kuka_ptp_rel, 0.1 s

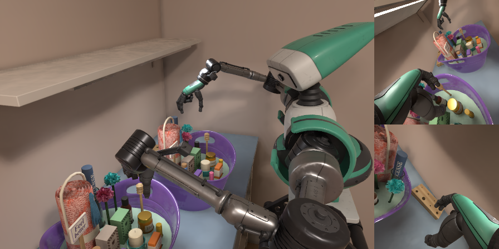R joints 105 73 -79 109 90 -71 13, 510 -266 273, 0 0 -100, 91 42 0, 70, tips 15 5 125, 24 89 126, 7 89 125, -10 40 66, -21 40 59. L joints 119 90 -97 104 128 -72 -47, 442 339 269, 9 -16 -98, -50 85 -18, 43, tips 15 -18 124, 24 -76 125, 6 -76 125, -10 -40 66, -21 -39 60. Torso joints 250. Base. Camera 135 889 684, 30 -88 -37, -95 -32 -2

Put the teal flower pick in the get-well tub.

END
